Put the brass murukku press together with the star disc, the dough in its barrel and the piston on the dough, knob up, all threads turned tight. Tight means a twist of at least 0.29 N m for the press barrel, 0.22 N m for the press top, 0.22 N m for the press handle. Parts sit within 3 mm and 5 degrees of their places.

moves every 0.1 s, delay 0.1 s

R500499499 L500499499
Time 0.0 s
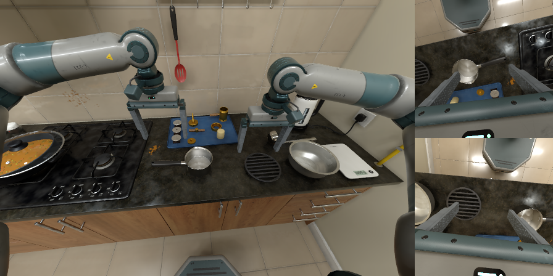C544 R547600335500600500400500496128e628544315 L463586338500600500400500496128e382530315 E498543

B500500504
B501499513
B501498527
B501497540
B502496551
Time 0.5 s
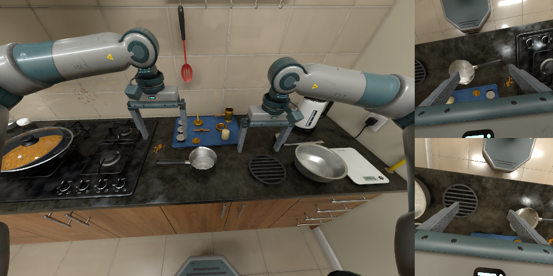C544 R547600335500600500400500496128e628544314 L463586338500600500400500496128e382530315 E498543

B503496561
B503495568
B503495573
B503495576
B503495575
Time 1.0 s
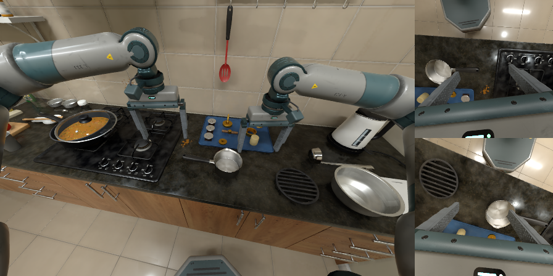C544 R547600335500600500400500496128e631544310 L463586338500600500400500496128e385530318 E498543

B503495572
B503495567
B503496559
B502497549
B502498537
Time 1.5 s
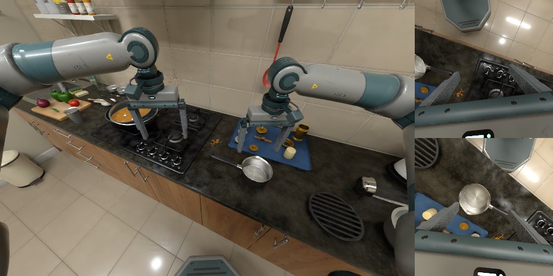C544 R547600335500600500400500496128e630544312 L463586338500600500400500496128e384530317 E498543

B501498525
hold
hold
L501499498
hold
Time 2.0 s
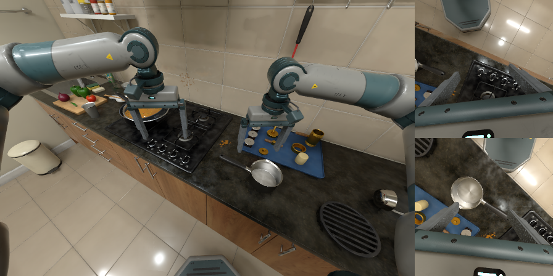C544 R547600335500600500400500496128e628544315 L463586338500600500400500496128e382530315 E498543

hold
E499500
E484500
E455500
E423500
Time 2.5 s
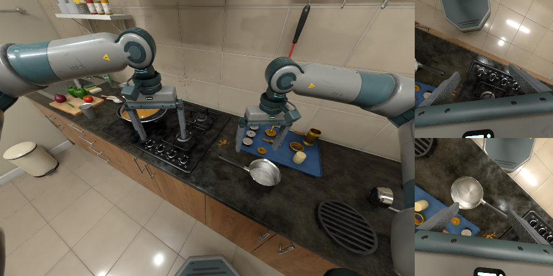C544 R544600337500600500400500493128e626544319 L459586337500600500400500493128e379530311 E496543

E402500
E400500
E418500
hold
hold
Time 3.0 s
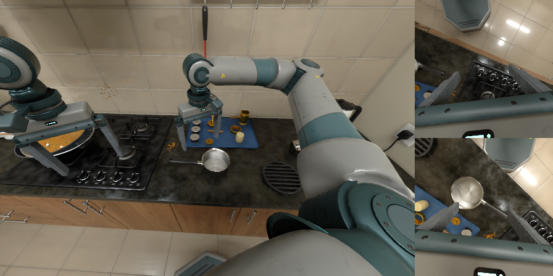C544 R490600345500600500414500449128e571544365 L415586307500600500414500449128e354530248 E470543

hold
hold
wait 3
R507501511500508500460
R515504525500516500460
R524509540500523500460
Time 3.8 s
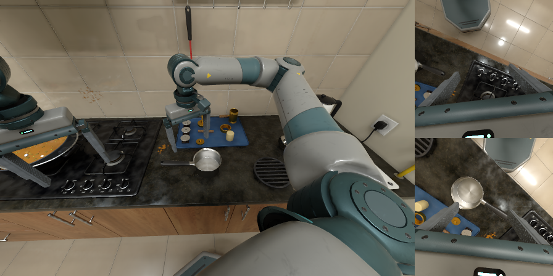C544 R485600346500600500414500449108e567545368 L411586303500600500417500445128e354530241 E467543

R529513548500525500500
R531517553500525500500
R531518554501525500500e534510491
R531520554501525500500
R531520554501525500500
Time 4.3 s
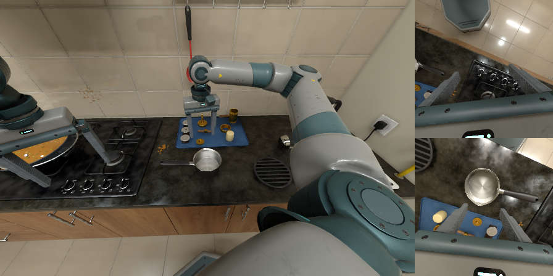C544 R497607367500600499401500483084e582550364 L411586303500600500417500445128e353530241 E467543

R531521554501524500500
R531521554501524500500
R531523554501524499500
R531523553501525500500
R530525553501525500500
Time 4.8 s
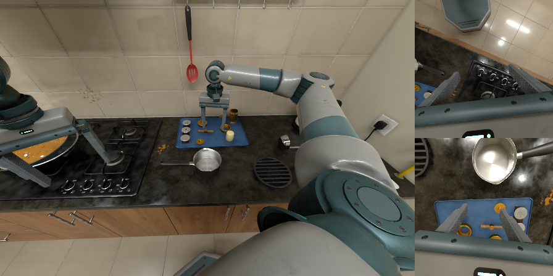C544 R510616391500600499402500519084e590555362 L411586303500600500417500445128e353530241 E467543

R530525552502525500500
R529527551502524499500e496507502
R529528551502524499500
R527531550501525500500
R526534547501525500500
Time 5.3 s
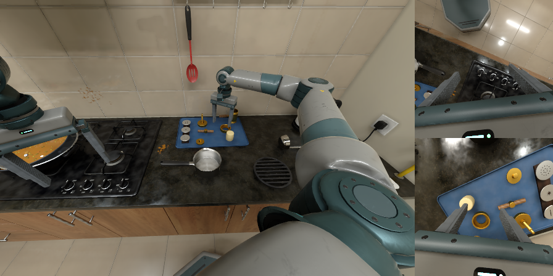C544 R523628414500600499416501554084e590558362 L411586303500600500417500445128e353530241 E467543

R520535538501525500500
R515533527502523499500
R507522514502516500500
hold
hold
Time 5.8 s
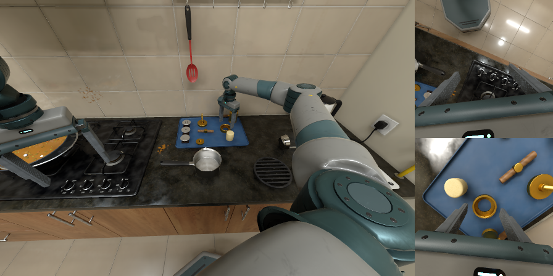C544 R530641427500600499436501577084e586563363 L411586303500600500417500445128e353530240 E467543

R499499499
hold
R500499499
hold
hold
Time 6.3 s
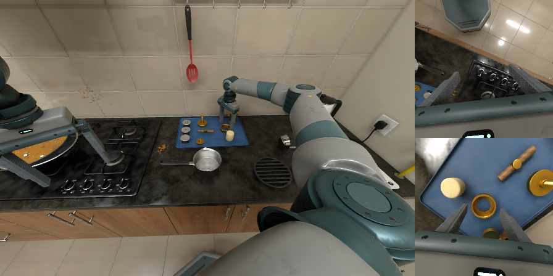C544 R530642428500600500438500578084e586564363 L411586303500600500417500445128e353530241 E467543

R499497497
hold
hold
hold
R499508498
R498517497
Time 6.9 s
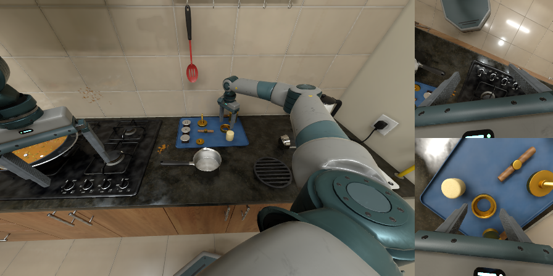C544 R530642427500600500438500578084e586564363 L411586303500600500417500445128e353530241 E467543

R499521497500500499500
R499517498
R500510499
hold
hold
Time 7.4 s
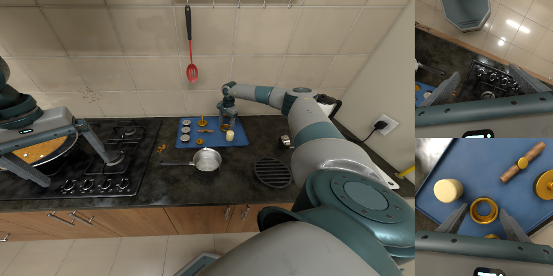C544 R530649427501600500438500578084e585567363 L411586303500600500417500445128e353530241 E467543

hold
R499499498500500500460
R499499498500500500460
R499499498500500500460
R500498499500500500490
R500496498500500500490
R499485497500497500490
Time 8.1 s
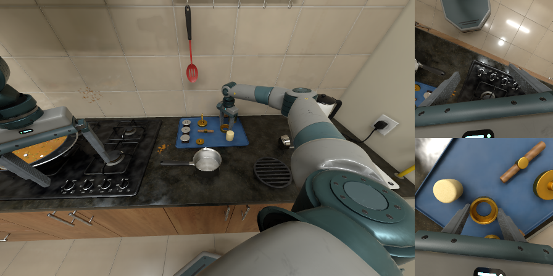C544 R530649427501600500438500578070e585567363 L411586303500600500417500445128e353530241 E467543

R497470495500495500500
R490455487500492500500
R483449476500492500500
R474454464500491500500
R468468456500491500500e503487499
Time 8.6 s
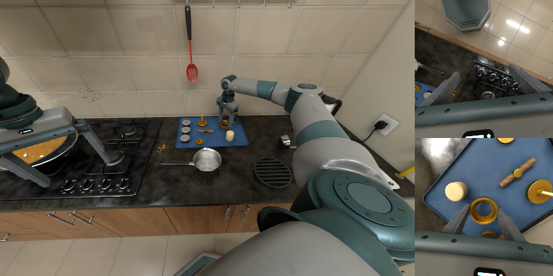C544 R527638423501600500432500573070e587562362 L411586302500600500417500445128e353530240 E467543

R467494453499491500500e499497500
R470517457499492500500e494507502
R478535468499492500500e493514502
R487539481499492501500
R494527491499494501500
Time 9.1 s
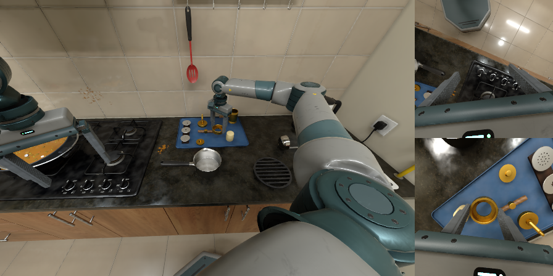C544 R515637407501600500423500564070e588562363 L411587303500600500417500445128e353530241 E467543

R498513496
hold
hold
hold
hold
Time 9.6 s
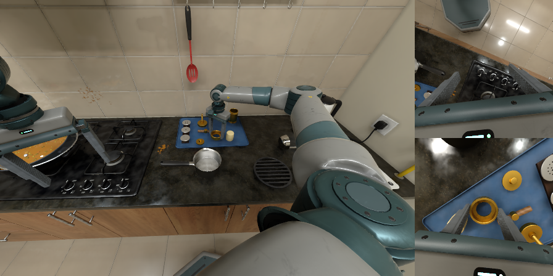C544 R513644405500600499420500560070e587564362 L411586303500600500417500445128e353530241 E467543

R500505499
R500512499501500500500
R500514498
R500511499
R500505498
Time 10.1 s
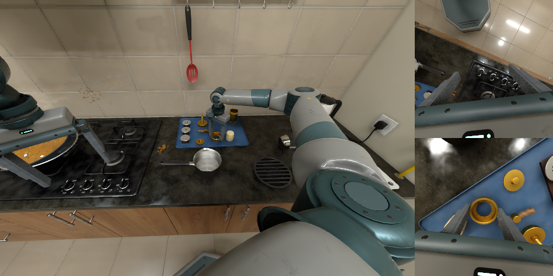C544 R513648405500600500420500560070e587566362 L411586303500600500417500445128e353530241 E467543

hold
hold
hold
R500498499500500500511
hold
hold
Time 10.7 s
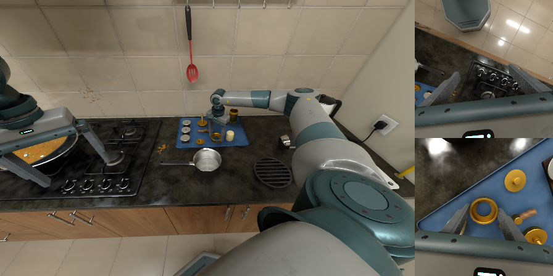C544 R513649405500600500420500560081e587566362 L411586303500600500417500445128e353530241 E467543

hold
R499498499
R499488499
R496477500500498500500
R483466504500492500500
R467463510500485499500
R450470516500479499500
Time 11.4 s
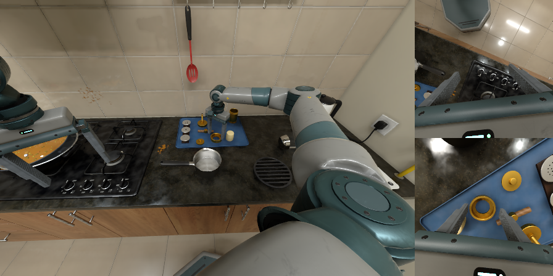C544 R510642406500600500417500556081e582563364 L411586303500600500417500445128e353530241 E467543

R440482519500477499500
R436493520501477500500
R436500521501477500500
R436505521501477500500
R437509520501477500500
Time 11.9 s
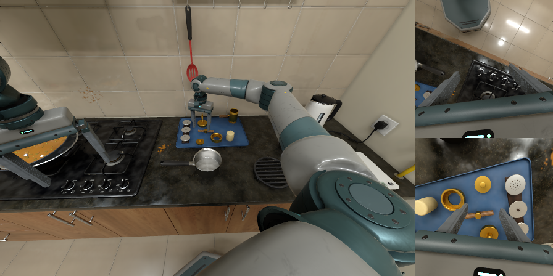C544 R488636413501600499404501528081e561563369 L411586303500600500417500445128e354530241 E467543

R444513518501477500500
R455514514501478501500
R472511509502484501500
hold
hold
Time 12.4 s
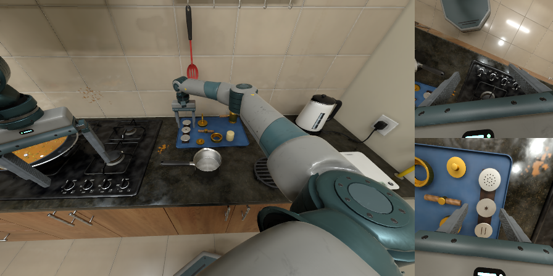C544 R466641421500600499400500496081e533566369 L411586302500600500417500445128e354530241 E467543

hold
R501499499500500500500
hold
hold
hold
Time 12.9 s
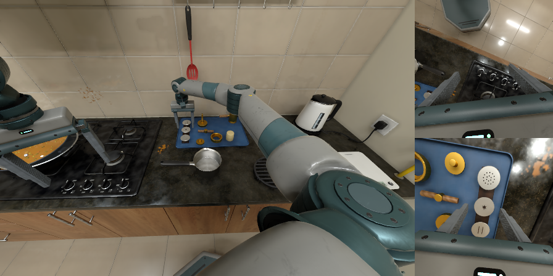C544 R465642421500600500400500494081e532566368 L411586302500600500417500445128e354530241 E467543

R500506498500500500485
R500512497
R500516497
R500513498
R500508498
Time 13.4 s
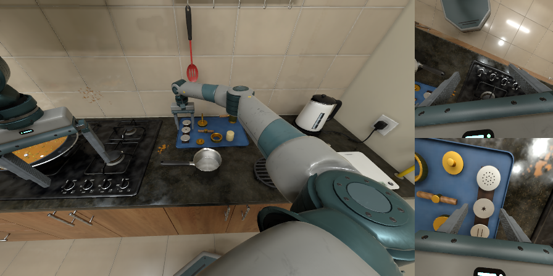C544 R465645421500600500400500494081e532568368 L411586302500600500417500445128e354530241 E467543

hold
hold
R501499499
hold
hold
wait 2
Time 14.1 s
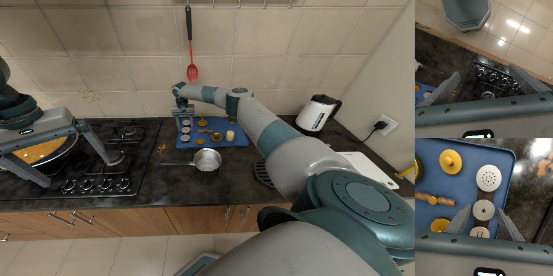C544 R465647421500600500400500494066e531569368 L411586302500600500417500445128e354530241 E467543

R500498499501500500486
hold
hold
R501499498500500500492
R505495497500504500500
R511489494500511500500
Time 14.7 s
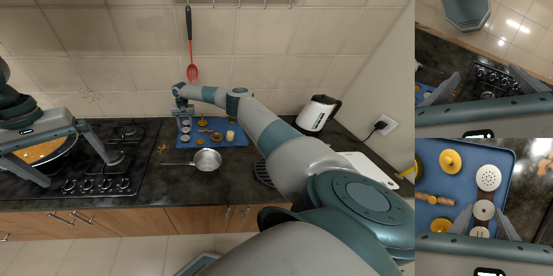C544 R465647421500600500400500494057e532569368 L411586302500600500417500445128e354530241 E467543

R524484491500517500500
R539485486500521500500e547490504
R551488482499522501500
R557492480499522501500
R558494479499522500500
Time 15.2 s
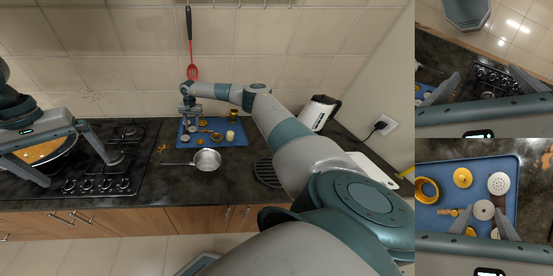C544 R478642417500600501402500520057e547566370 L411586302500600500417500445128e354530241 E467543

R558495479499522500500
R558497478499522500500
R558498479499522500500
R554501480499522500500
R546503483499522500500
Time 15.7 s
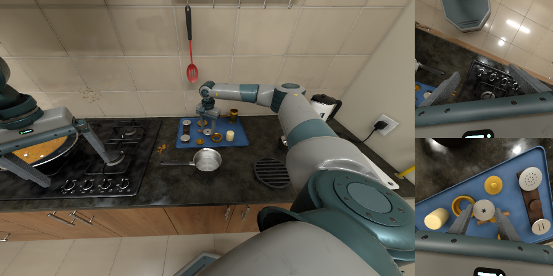C544 R505641408500600501416499554057e580564365 L411586303500600500417500445128e353530241 E467543

R533504487499517500500
R518502492499510499500
hold
R501499498
hold
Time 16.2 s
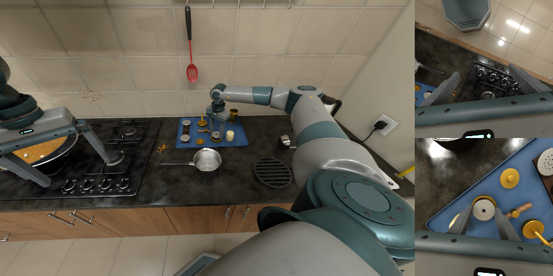C544 R513643405500600500425500566057e587564362 L411586303500600500417500445128e353530241 E467543

hold
R500503499
R500507500
R500509500500501501500
R500507499
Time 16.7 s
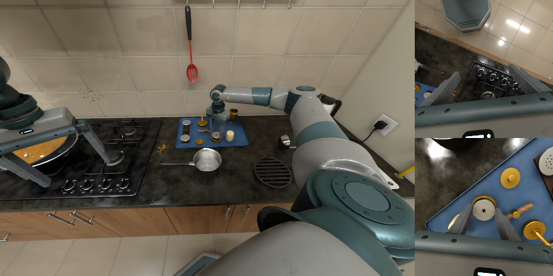C544 R513645405500600500425500566057e587565363 L411586303500600500417500445128e353530241 E467543

hold
R500501498501500500500
hold
hold
hold
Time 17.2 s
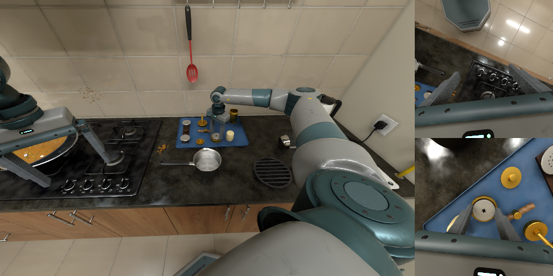C544 R514646405500600501425500567057e587566362 L411586303500600500417500445128e353530241 E467543

R500498499500500500510
R500498499500500500506
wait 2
R500497498
R501488498500502500500
R504477498500505500500
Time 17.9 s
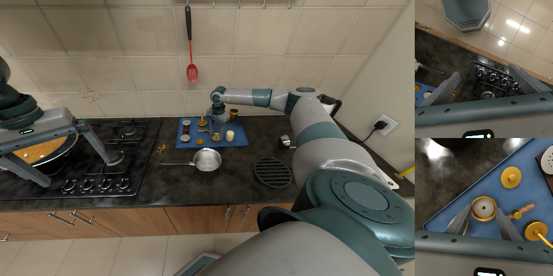C544 R514646405500600500425500566063e587566362 L411586303500600500417500445128e353530241 E467543

R514466499500507500500
R527461498500507500500
R540465498500507500500e530484487
R547476498500507500500e533488484
R543494498500507500500e527495486
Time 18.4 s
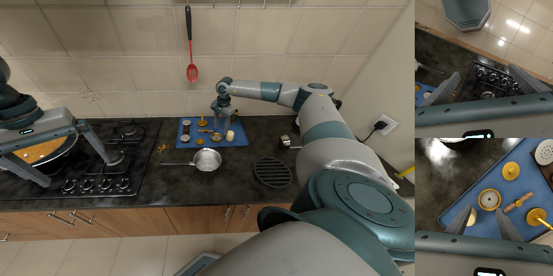C544 R521634405500600501431499573063e595561359 L411586303500600500417500445128e354530241 E467543

R532508499500507500500
R518511498
hold
hold
hold
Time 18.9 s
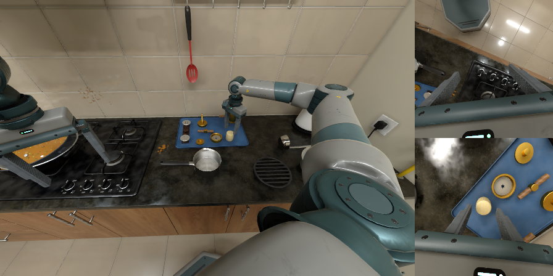C544 R534635405499600500438499578063e604560354 L410586303500600500417500445128e353530241 E467543

R500499499
hold
R500504499500500499493
R500511499
R500520499
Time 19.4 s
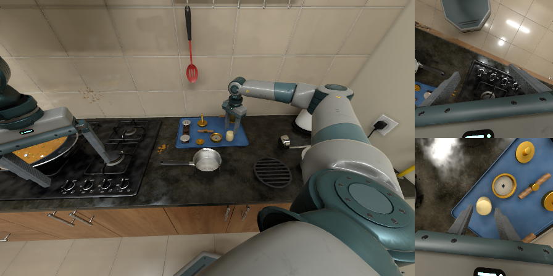C544 R534636405500600500438500578056e603561355 L411586303500600500417500445128e353530241 E467543

R500525499
R500526498
R500522498
R500514498
R500507499
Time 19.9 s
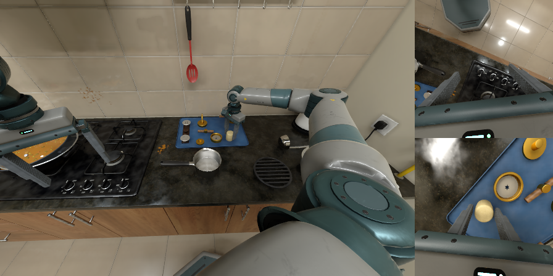C544 R534646405501600500438500578056e602564355 L411586303500600500417500445128e353530241 E467543

hold
hold
hold
R499498498500500500497
R499498498500500500496
hold
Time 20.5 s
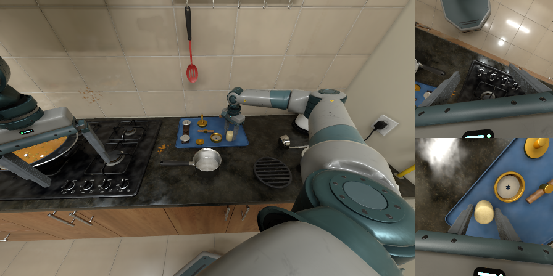C544 R534647405500600500438500578052e602564355 L411586303500600500417500445128e353530241 E467543

R500499499500500500497
R500499499
R500499499500500500497
hold
hold
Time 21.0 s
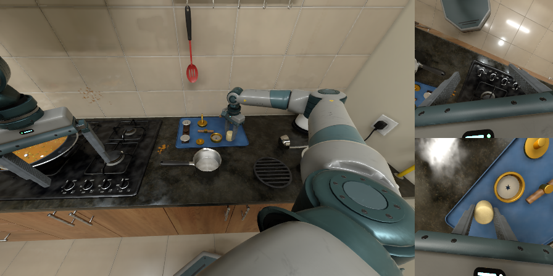C544 R534647405500600500438500578046e602564355 L411586303500600500417500445128e353530241 E467543

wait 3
R500498499500500500497
R500498499500500500496
R500498499500500500509
R500498498500500500497
R500498498500500500496
R500499498500501500509
R500499499500501500497
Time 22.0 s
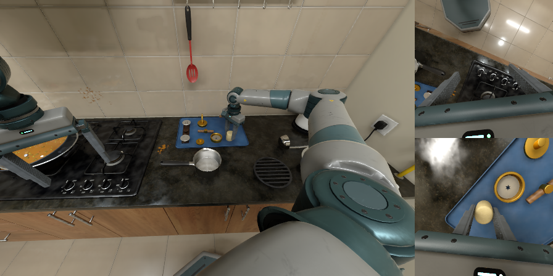C544 R534647405500600500438500578044e602564355 L411586303500600500417500445128e353530241 E467543

R499499499500500500496
R499499499500500500509
R499499499501500500497
R500499499501500500509
hold
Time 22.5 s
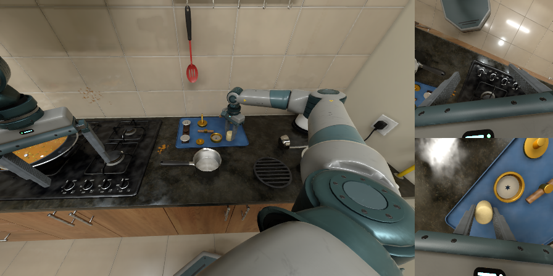C544 R534647405500600500438500579043e602564355 L411586303500600500417500445128e353530241 E467543

hold
R500498498
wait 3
R496485499
R489472499
R471466499
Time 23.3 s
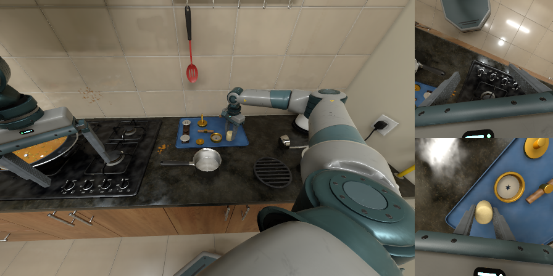C544 R534647405500600500438500578043e602564355 L411586303500600500417500445128e353530241 E467543

R454471499e465493519
R447485499e457496522
R452498499
R469504499
R485502499
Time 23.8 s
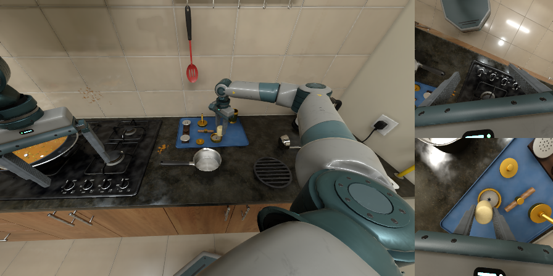C544 R517637405501600500438500578043e591561361 L411586303500600500417500445128e353530241 E467543

R496499498500500501500
hold
R500499498
hold
hold
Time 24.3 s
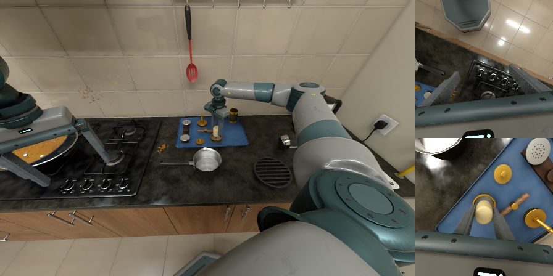C544 R513638405500600500438500578043e588562362 L411585303500600500417500445128e353530241 E467543

R500505499
R500510499
R500514499
R499514499
R499511499
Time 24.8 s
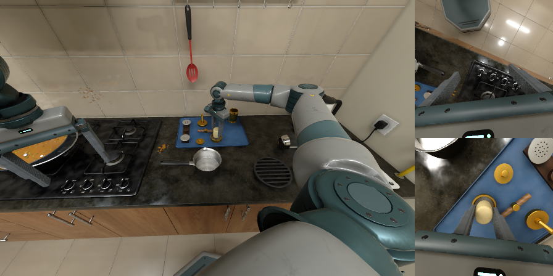C544 R514642405500600500438500578043e587564362 L411586303500600500417500445128e353530241 E467543

R500507498
hold
hold
hold
R500499499500500500515
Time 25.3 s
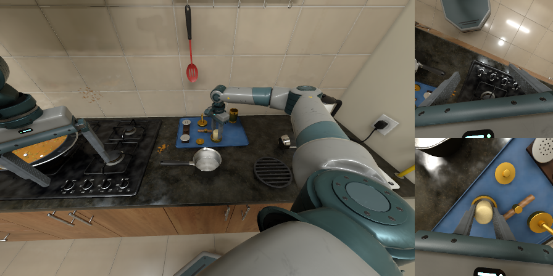C544 R514645405500600500438500578043e587565362 L411586303500600500417500445128e353530241 E467543

hold
hold
hold
R500493499
R499484499
R500470499500498500500
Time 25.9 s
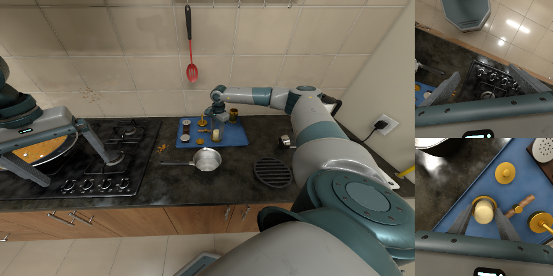C544 R514644405500600500438500578058e587564362 L411586303500600500417500445128e353530241 E467543

R502456500500494500500
R509448504500490500500
R518446511500488500500
R528455520500488499500
R535468530500488499500
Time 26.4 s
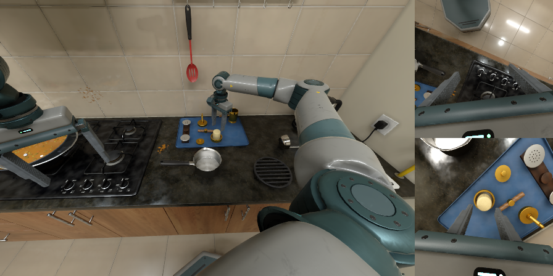C544 R517625408500600500429500571058e591557361 L411586303500600500417500445128e354530241 E467543

R538482538500487499500e500491499
R538492545500487500500
R535499549501488500500
R533504551501488500500
R530508552501488499500
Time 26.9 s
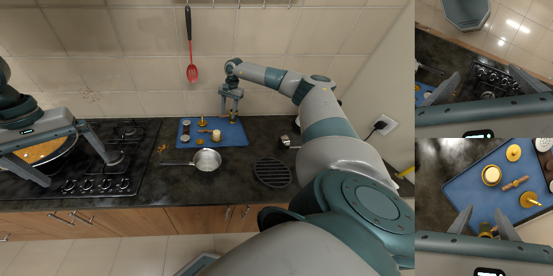C544 R533620426499600499417500556058e589555362 L411586303500600500417500445128e353530241 E467543

R528510553501487499500
R524512549501487499500
R520513543502488499500
R514511530502490499500
R508506516
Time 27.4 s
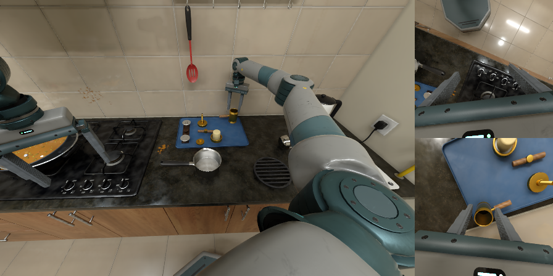C544 R543625445499600498409500542058e575557366 L411586303500600500417500445128e353530240 E467543

hold
hold
hold
hold
hold
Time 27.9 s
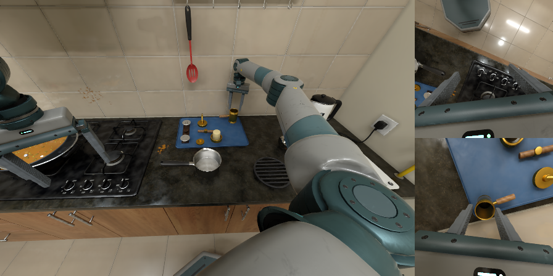C544 R545626450500600500407500537058e570558368 L411586302500600500417500445128e353530241 E467543

hold
hold
R499498497
hold
hold
hold
